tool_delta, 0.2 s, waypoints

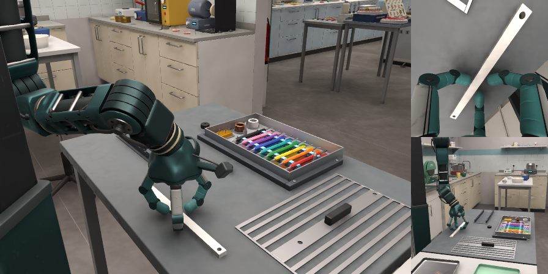R -59 397 514, 0 100 0, -80 0 -60, 33, tips 0 -25 137, 22 12 137, -22 12 137. Base. Camera 402, -1 42 91, 100 2 0

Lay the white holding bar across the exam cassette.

R500500507500500500501t500500500i500500500m500500500 B500500500
